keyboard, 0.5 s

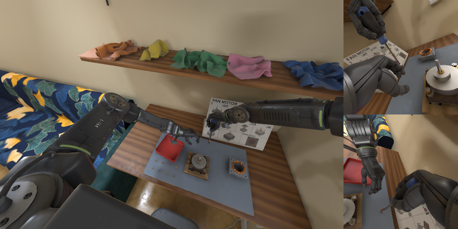R 212 487 384, -7 100 -7, -47 2 88, 19, tips 13 20 104, 19 49 103, 5 53 106, -9 37 47, -18 35 43. L 134 612 364, 39 91 -17, -91 35 -23, 26, tips 12 -20 104, 20 -59 106, 5 -58 105, -8 -34 55, -18 -33 50. Base. Camera 753, 0 71 70, 100 0 0

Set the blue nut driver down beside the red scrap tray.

R> d2 f2 w30 e28 x15 L> a1
